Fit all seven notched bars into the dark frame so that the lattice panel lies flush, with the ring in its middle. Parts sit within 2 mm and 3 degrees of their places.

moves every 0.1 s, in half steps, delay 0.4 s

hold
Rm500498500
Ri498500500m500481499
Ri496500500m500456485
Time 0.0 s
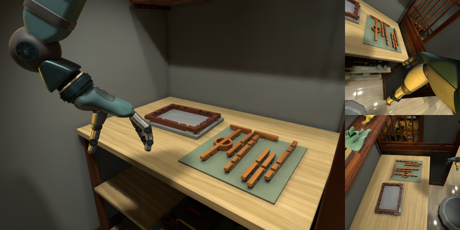C521 R473558356500600501599500515096t515488623i521606624m504606625e488428354

Ri495500500m501445462
Rm502459456
Ri498500500m502483469
hold
Rm500499494
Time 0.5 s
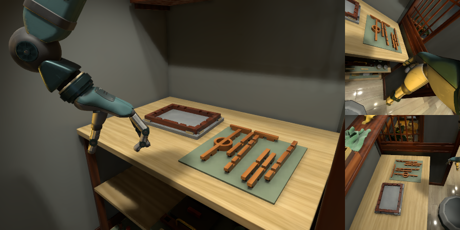C521 R473558356500600501599500515085t515488623i518605624m504572617e488428354

Rm500500496
Rm500500497 B500500505
B500500516
B500500532
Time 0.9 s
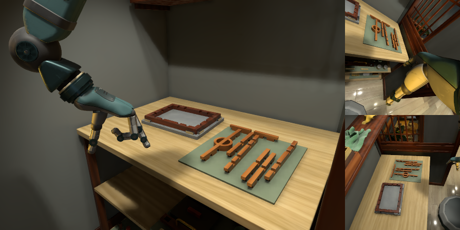C521 R473558356500600501599500515072t515488623i516605624m506544578e488428354

B500500547
R499500502 B500500559
B500500567
B500500571
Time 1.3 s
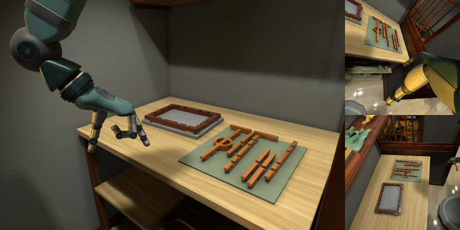C521 R472558358500600501598500518072t515488623i516605624m506544575e487428356

B500500571
B500500566
B500500557
B500500545
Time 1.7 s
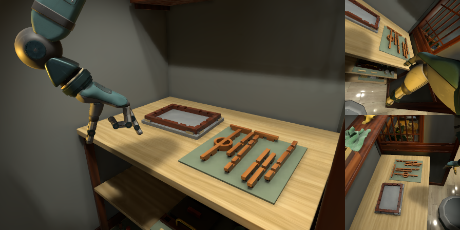C521 R466558372500600501593500536072t515488623i516605624m506544575e482428371

B500500531
B500500514
R502500499 B507500503
B521500499
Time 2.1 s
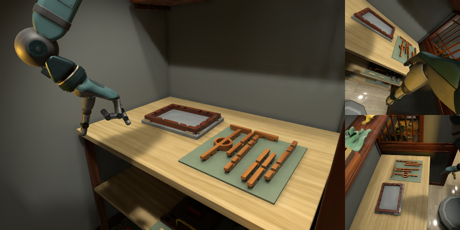C521 R457558384500600501585500552072t515488623i516605624m506544575e472428387

B537500499
R502502508 B547500499
B549500499
B544500499
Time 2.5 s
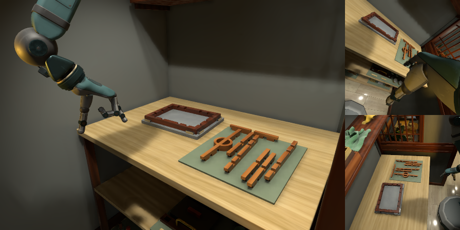C521 R456558388500600501583500556072t515488623i516605624m506544575e469428392

B532500499
B515500500
hold
B500500500
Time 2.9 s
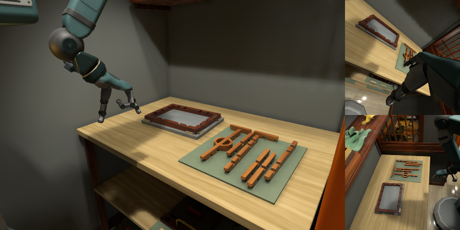C521 R464559409500600500583500555072t515488623i516605624m506544575e478428413

B502500500
B503500500
B504500500
B505500500
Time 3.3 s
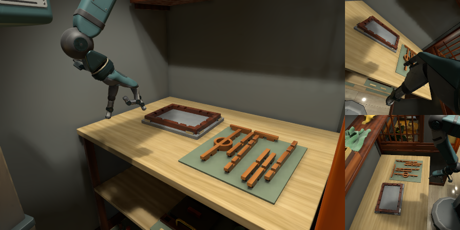C521 R465558412500600500583500555072t515488623i516605624m506544575e479428416

B506500500
B506500500
B507500500
B508500500
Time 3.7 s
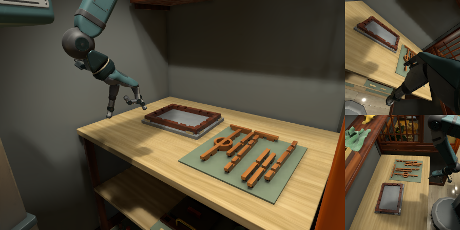C521 R466558413500600500583500555072t515488623i516605624m506544575e480428417

B509500500
B509500500
B510500500
B510500500
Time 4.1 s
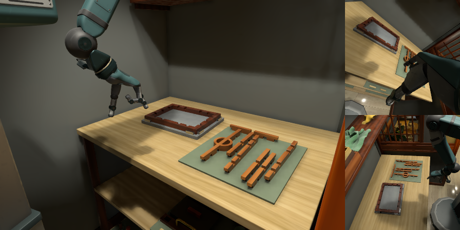C521 R467558416500600500583500555072t515488623i516605624m506544575e481428420

B511500500
B511500500
B511500500
B511500500
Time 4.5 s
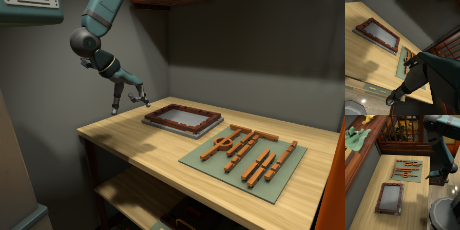C521 R469558419500600500583500555072t515488623i516605624m506544575e482428424

B511500500
B511500500
B510500500
B510500500
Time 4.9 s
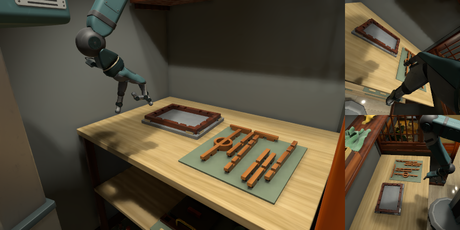C521 R470558424500600500583500555072t515488623i516605624m506544575e484428428

B510500500
B510500500
B509500500
B509500500
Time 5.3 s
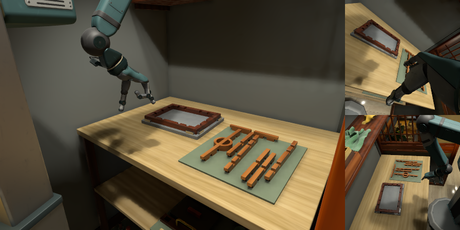C521 R472558428500600500583500555072t515488623i516605624m506544575e486428433

B508500500
B507500500
B507500500
B506500500
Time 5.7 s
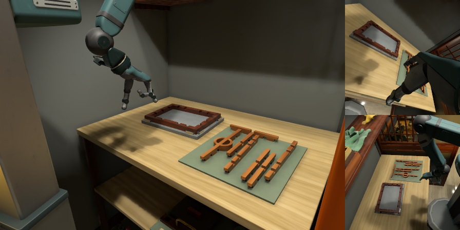C521 R474558432500600500583500555072t515488623i516605624m506544575e487428436

B505500500
B504500500
B503500500
B502500500
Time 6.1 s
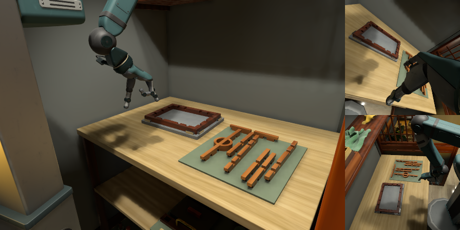C521 R475558435500600500583500555072t515488623i516605624m506544575e489428440

hold
hold
hold
hold
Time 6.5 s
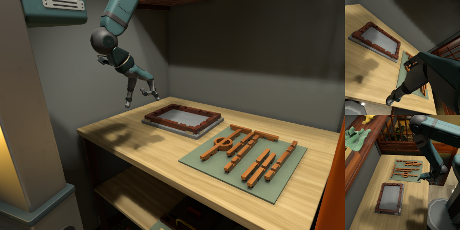C521 R475558436500600500583500555072t515488623i516605624m506544575e489428441

hold
hold
hold
hold
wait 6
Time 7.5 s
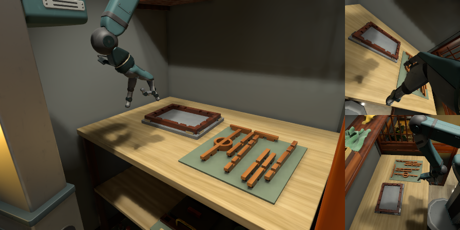C521 R475558436500600500583500555072t515488623i516605624m506544575e489428441

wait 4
R521506506503508503500t500502501i500498501
R546512513504516507500t500510503i500490503m500500498
R568516517507524510500t500505501i500496501m500500499
R582514517509530510500t500506501i500496501
R593510516510532512500t500515502i500487502m500500499
R596504513510532512500t500502500i500500499m500500501
R598496508510532512500
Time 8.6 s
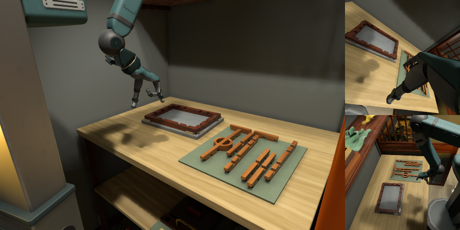C521 R484561439495600504589502546062t515494625i516599626m506544573e491426438

R602490505509532510500t500495498i500504497
R602482501509532510500t500500499i499500498
R603478494509532510500t500508500i500497498
R602472490509532510500t500504500i500500499
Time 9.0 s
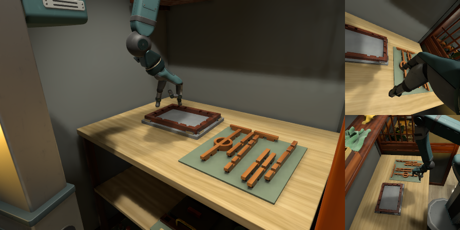C521 R501562442489599512596507527050t515501626i516589628m506544574e492422432

R598466487509532508500t500504500i500497500
R597460481509532508500t500503500i500496500
R594456478509530508500t500509500i500496500
R591452475508530506500t500503500i500496500
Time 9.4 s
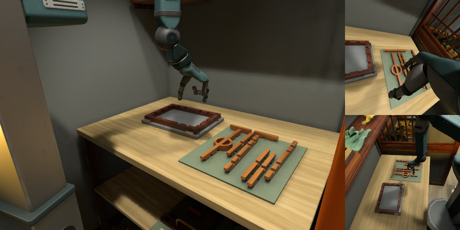C521 R522558443486597522599514504049t515502625i515590626m506544574e494417425

R588448472508530506500t500507500i500496500
R584444468508530506500t500502500i500496500
R579442464508528506500t500508500i500496500
R576438461508528506500t500502500i500495500
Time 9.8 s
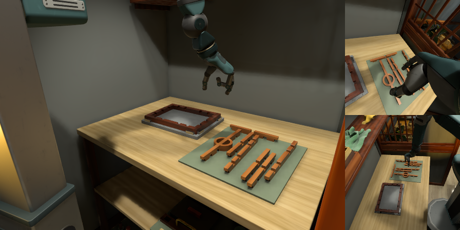C521 R543550440486594531596521482041t515508625i515586626m506544574e494412418

R571434460508528506500t500507500i500495500
R566432457508528506500t500503500i500495500
R563430454508528506500t500508500i500495500
R558428451508526506500t500504500i500495500
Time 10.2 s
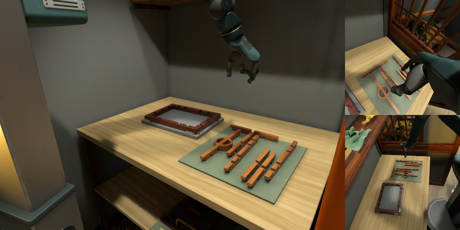C521 R563536433490591541588528461032t515514625i515580626m506544574e494407410

R552428451507526504500t500505500i500494500
R540438461505522503500t500505500i500494500
R527456471503514503500t500506500i500494500
R514476483502508501500t500505499i500495499
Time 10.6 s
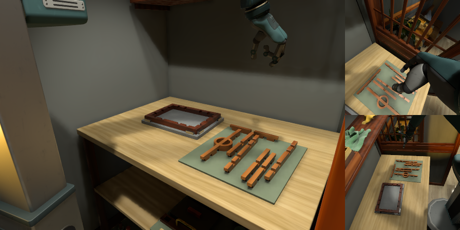C521 R575523425494588547578534447024t515520625i516575626m506544574e493405405

Rt500513497i501487497m500500497
R500500500500500500500t499501500i499499500m500499500
Ri499503501m500500501
Rt500495501
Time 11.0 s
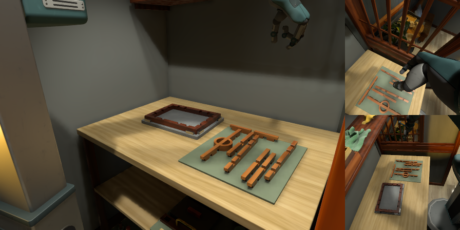C521 R583511418499586551569538438014t516526625i516567626m506544574e491402401

R500504500
R500512500e500512500
R500520500e500520500
R500526500e498528501
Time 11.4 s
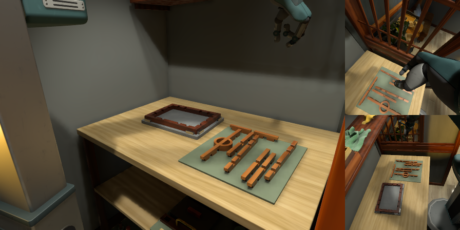C521 R583511418499586551569538438010t515529624i515565625m506543574e491402401

R500532500e498534501
R500540500e500540500
R500546500e502542499
R500550500e504546501
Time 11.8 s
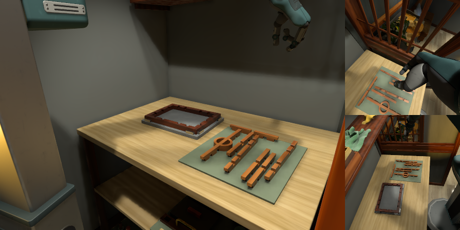C521 R583514418499586551569538438012t515527624i515566626m506544575e492404401

R500548500e502546499
R500544500e500544500
R500542500e500542500
R500538500e500540500
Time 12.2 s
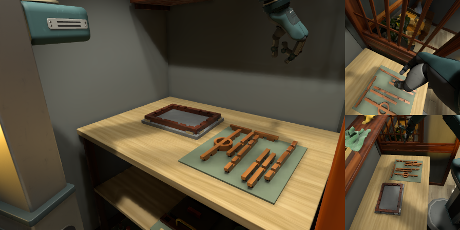C521 R583523418499586551569538438012t515527624i515566626m506544575e492412401

R500540500e500540500
R500540500e498540501
R498542501e500542500
R500542500e500542500
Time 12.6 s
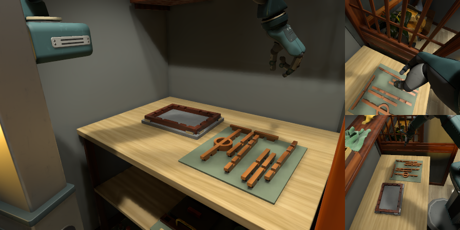C521 R583533418499586551569538438012t515527624i515566626m506544575e492422401

R500542500e500542500
R499540498e500540500
R499538498e500538500
R500538500e500538500
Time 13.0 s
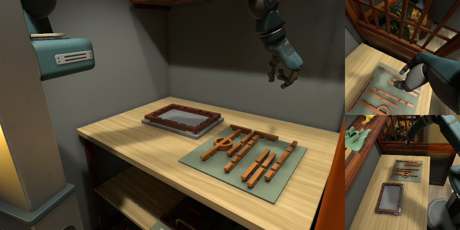C521 R583543418499586551569538438012t515527624i515566626m506544575e492433401

R500538500e500540500
R500540500e498540501
R500542500e500542500
R500540500e500540500
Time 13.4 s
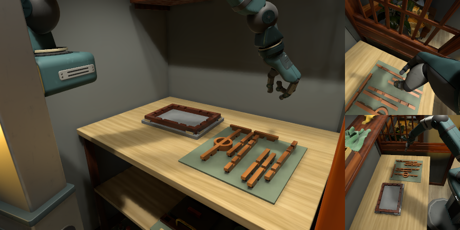C521 R583550418499586551569538438012t515527624i515566626m506544575e492439401

R500538500e500538500
R500538500e500538500
R498538501e498538501
R500540500e498540501
